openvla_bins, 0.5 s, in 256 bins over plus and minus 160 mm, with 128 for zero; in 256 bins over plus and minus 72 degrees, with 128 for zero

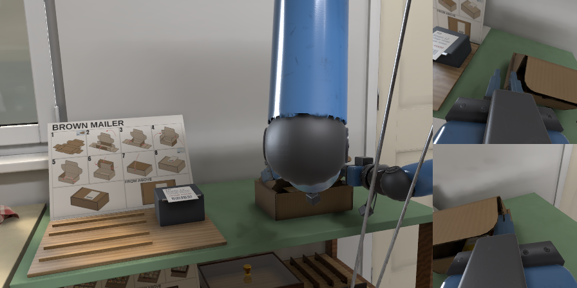R 357 72 1041, -23 -7 97, 97 -3 23, 2. L 140 79 943, -30 30 91, 93 -14 35, 22. Base. Camera 376, -4 -98 -17

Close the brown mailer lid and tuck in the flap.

128 128 128 128 128 128 0 107 108 140 99 146 116 111 128 128 128
